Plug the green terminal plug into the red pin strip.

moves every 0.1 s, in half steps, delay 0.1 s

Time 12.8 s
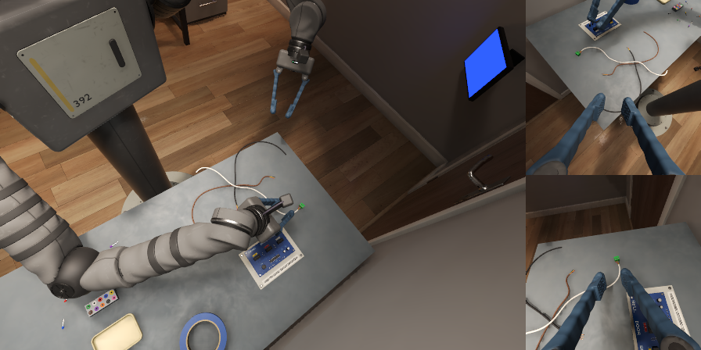C563 R543673310555573542561499421027e429649264 L533651380488577437402501520030e500569486

R581562534484494522500
R561552526485494519500
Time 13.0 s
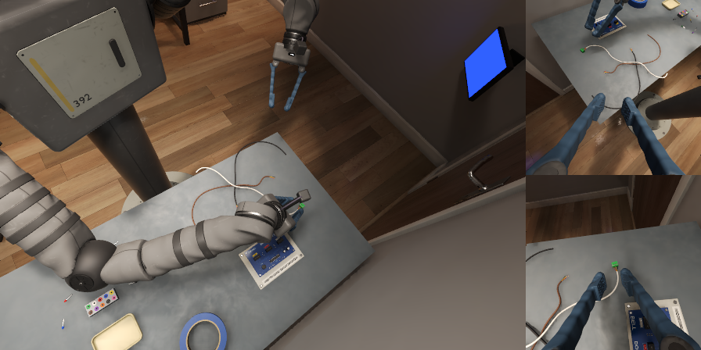C563 R548677313551576540562500422027e434646266 L532650382491577437401500515030e497567487

R544542520488496515500 L499498503
R527526513491498509500
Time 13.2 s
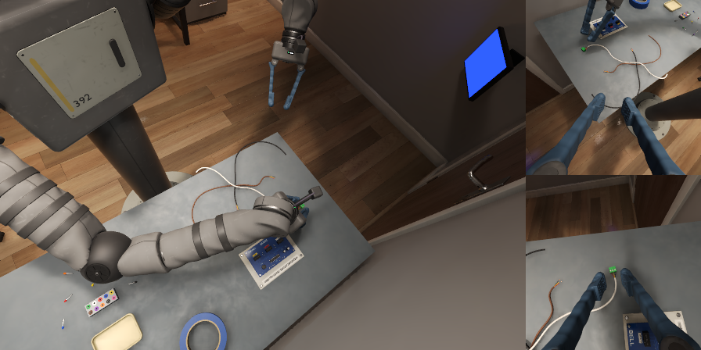C563 R553681315546580538564500423027e442641269 L532650383491577437401500514030e495566487

R514512506494498505500
L500500500
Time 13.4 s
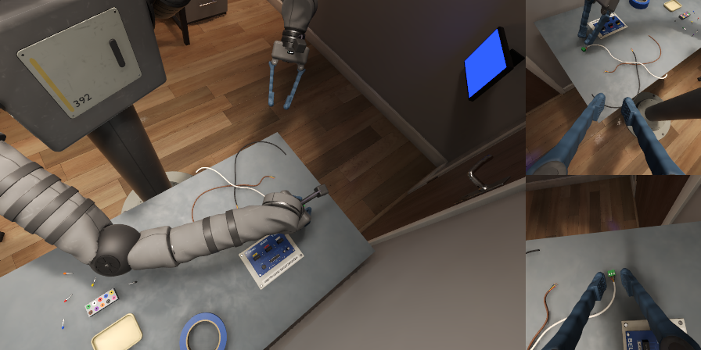C563 R555683316543582537564500423027e446639272 L532650383491577437401500514030e495566487

R502500499
hold
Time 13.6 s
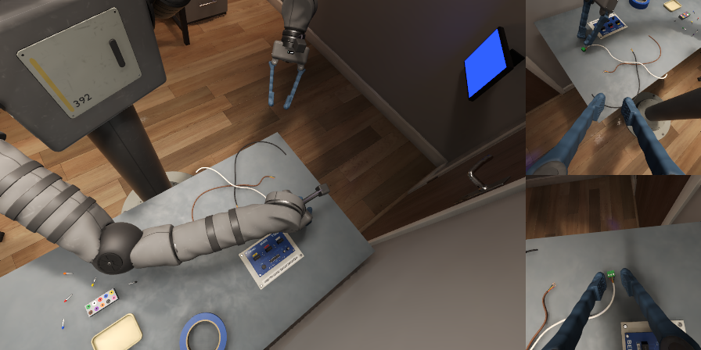C563 R556684316542583536565500424027e447637273 L532650383491577437401500514030e495566488

hold
R504506507500496500500
R507514514500492500500
R512522523500486500500
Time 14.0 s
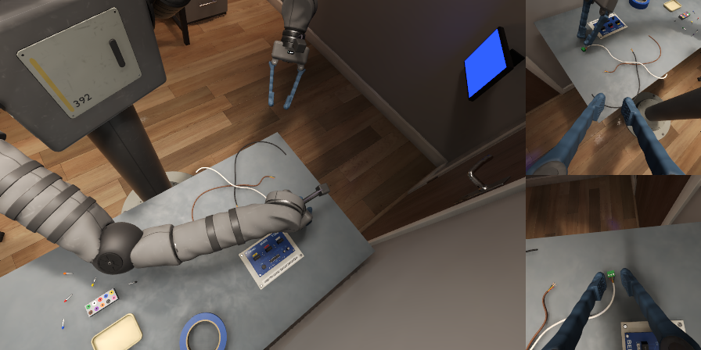C563 R556684316542583536565500424027e447637273 L532650383491577437401500514030e495566488

R513526525500484500500
R513528520
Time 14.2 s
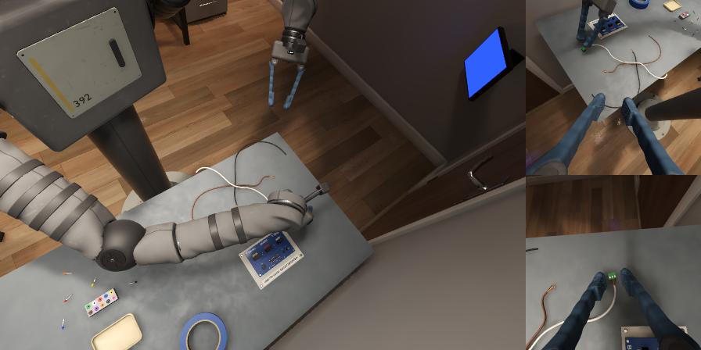C563 R557686318540583538568500427027e450637276 L532650383491577437401500514030e495566488

R510526515500492500500
R506522508
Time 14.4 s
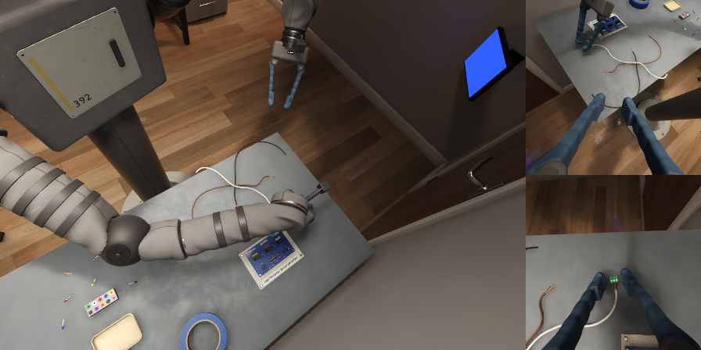C563 R558688320539583539571500429027e451636278 L532650383491577437401500514030e495566488

R503518505
R502512504
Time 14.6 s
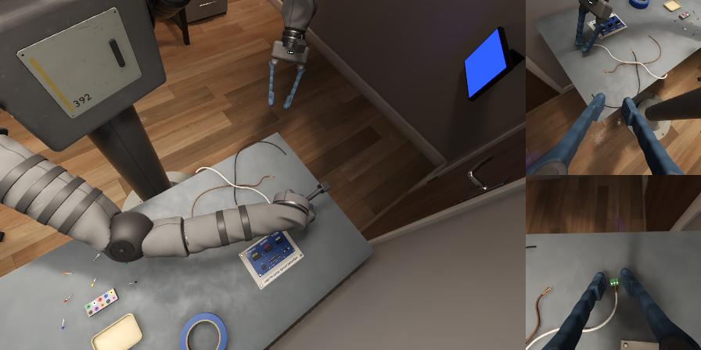C563 R558689320539583540572500430027e451636279 L532650383491577437401500514030e495566487

hold
hold
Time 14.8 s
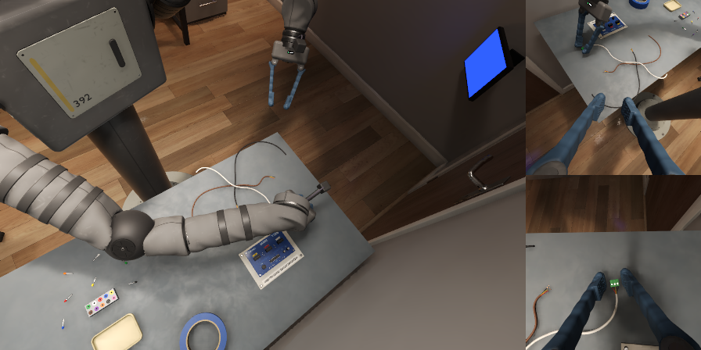C563 R558690321538583540572500430027e451636279 L532650383491577437401500514030e495566487

hold
hold
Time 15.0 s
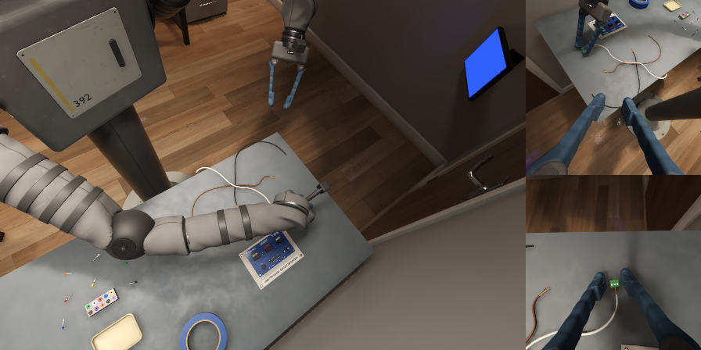C563 R559691321539583540572500430027e451637280 L532650383491577437401500514030e495566488

R500500500500500500474
hold
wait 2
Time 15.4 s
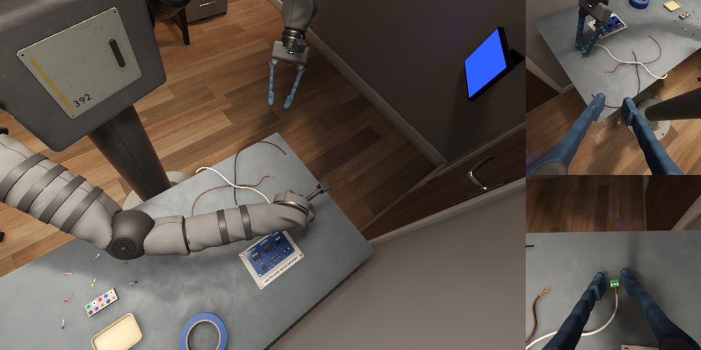C563 R559691321539583540572500430025e451637280 L532650383491577437401500514030e495566488

hold
hold
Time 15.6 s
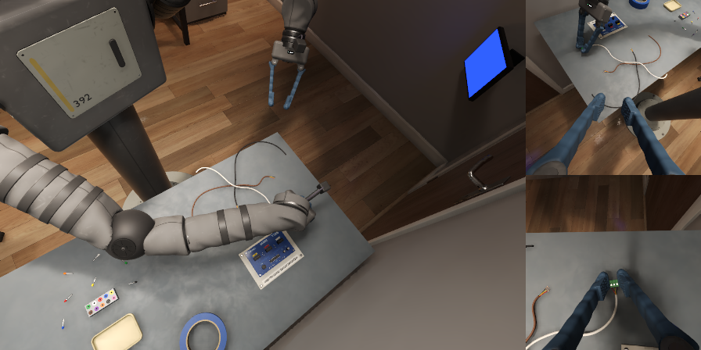C563 R559691321539583540572500430014e451637280 L532650383491577437401500514030e495566488

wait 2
R495492496500506500500
R494482492502512499500
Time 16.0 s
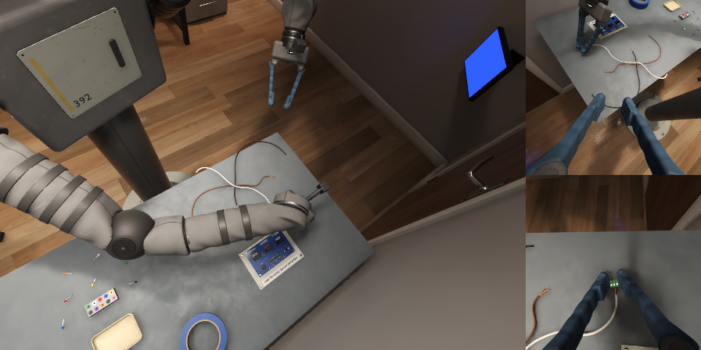C563 R559691321539583540572500430014e451637280 L532650383491577437401500514030e495566488

R485472485502524499500
R481464481502532499500e470506452
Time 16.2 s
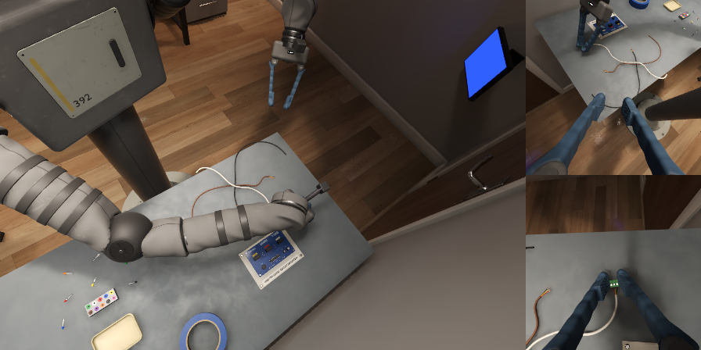C563 R558689320540583538569500428014e450637278 L532650383491577437401500514030e495566487

R476460476500540500500e468498443
R474458473500544500500e470488439
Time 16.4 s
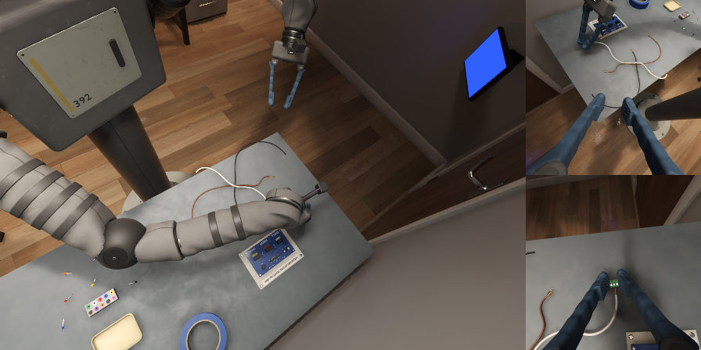C563 R556687318544583535562500421014e448638275 L532650383491577436401500514030e495566488

R472462472500548500500e472484442
R469468471500548500500e477480447
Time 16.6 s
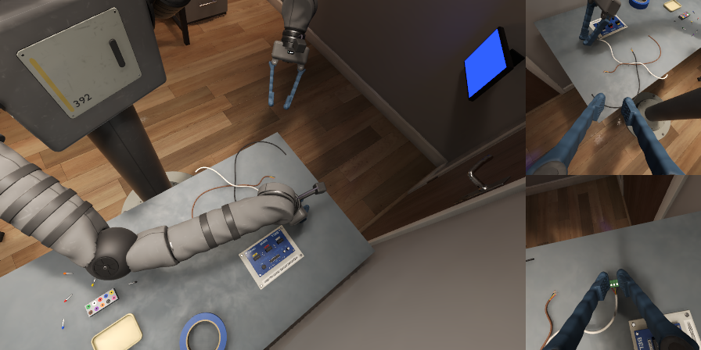C563 R554682316549583527549500413014e444637268 L532650383491577436401500514030e495566488

R469478471500550500500e479478452
R469486471501550502500e485476458
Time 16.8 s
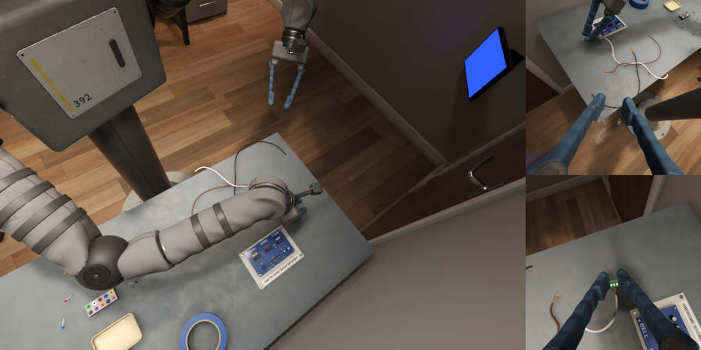C563 R551680313552583520536499407014e442636264 L532650383491577436401500514030e495566488

R469494471501550502500e488476464
R470498468501550502500e493474470
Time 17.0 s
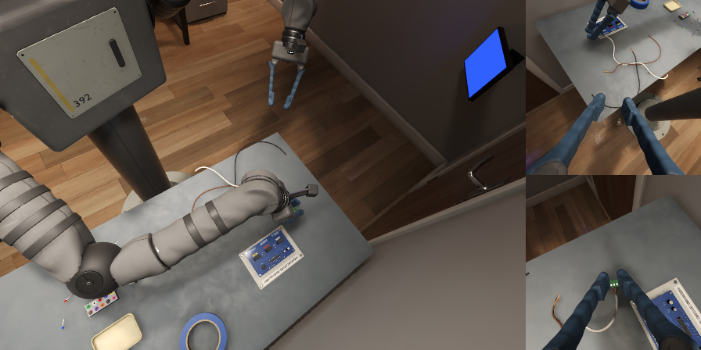C563 R549679311554583513523500403014e441634261 L532650383491577436401500514030e495566488

R470500468500550500500e495474473
R468500469500550500500e505456470
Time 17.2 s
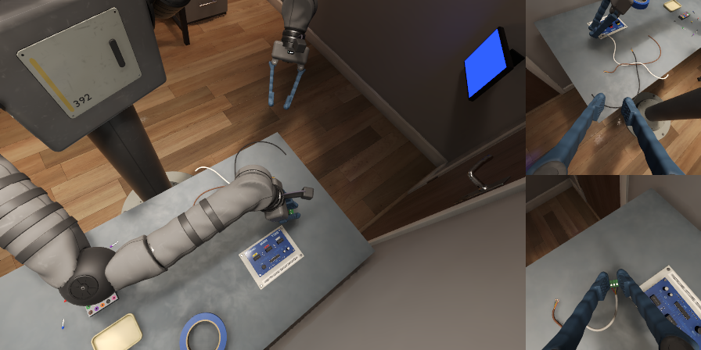C563 R547680309555583507513500401014e441633260 L532650383491577436401500514030e495566488

R468500469500550500500e514432470
R468500469501550502500e524414472
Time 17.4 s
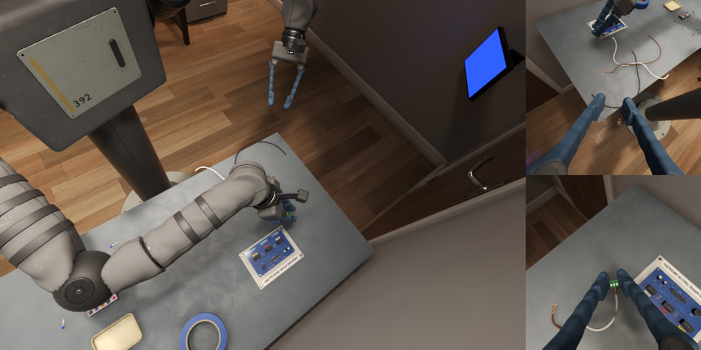C563 R544680307556583500500500400014e441630258 L532650383491577437401500514030e495566488

R468500469501550502500e527410479
R467500468501550502500e530412489
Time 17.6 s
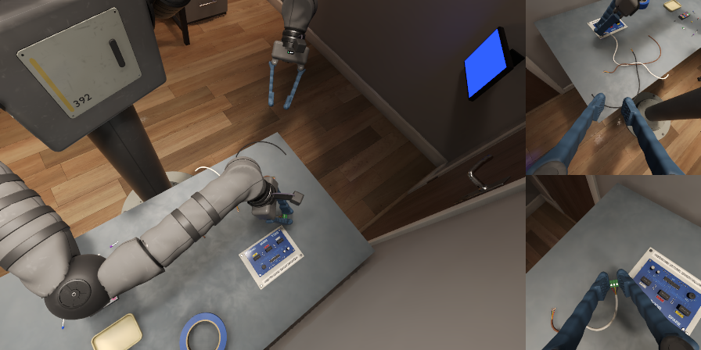C563 R542680305556583492486500401014e442624255 L532650383491577437401500514030e495566488

R465500469501550502500e530420498
R465500469501550502500e530430505
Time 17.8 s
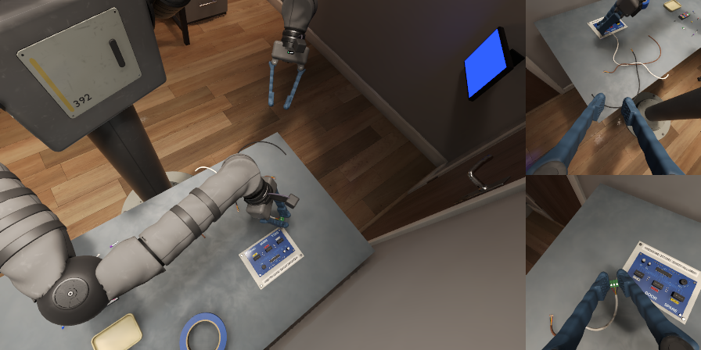C563 R539680301553583483469500405014e445614254 L532650383491577437401500514030e495566487

R465500469501550502500e528442510
R465502469500550500500e525452514
